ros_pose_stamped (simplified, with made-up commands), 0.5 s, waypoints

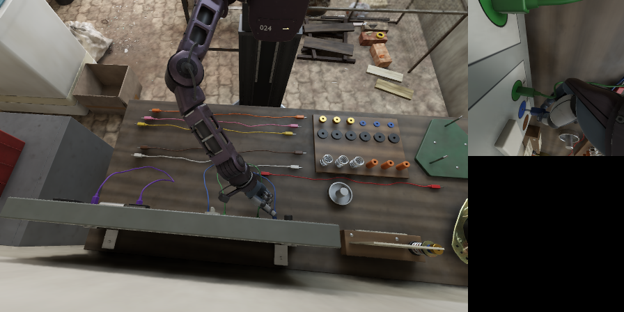R 665 27 62, 62 78 -9, -15 1 -99, 2, tips 11 29 105, 13 48 106, 6 38 52, -9 36 47, -19 35 43. Base. Camera 750 -63 739, -36 -6 -93, -9 100 -3
pose: {position: {x: 0.6648, y: 0.0270, z: 0.0624}, orientation: {x: -0.681, y: 0.285, z: -0.182, w: 0.649}}
gripper: {position: 0.0016}
thumb: {thumb_x: 0.0109, thumb_y: 0.0287, thumb_z: 0.1047}
index: {index_x: 0.0133, index_y: 0.0477, index_z: 0.1059}
middle: {middle_x: 0.0057, middle_y: 0.0380, middle_z: 0.0525}
ring: {ring_x: -0.0090, ring_y: 0.0358, ring_z: 0.0472}
little: {little_x: -0.0186, little_y: 0.0353, little_z: 0.0427}
base: {forward: 0.0000, left: 0.0000, turn_left: 0.000}

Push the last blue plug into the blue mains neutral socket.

pose: {position: {x: 0.6695, y: 0.0281, z: 0.0625}, orientation: {x: -0.683, y: 0.289, z: -0.178, w: 0.647}}
gripper: {position: 0.0002}
thumb: {thumb_x: 0.0133, thumb_y: 0.0408, thumb_z: 0.1011}
index: {index_x: 0.0152, index_y: 0.0347, index_z: 0.1010}
middle: {middle_x: 0.0057, middle_y: 0.0375, middle_z: 0.0532}
ring: {ring_x: -0.0091, ring_y: 0.0359, ring_z: 0.0471}
little: {little_x: -0.0182, little_y: 0.0353, little_z: 0.0426}
base: {forward: 0.0001, left: 0.0000, turn_left: 0.000}
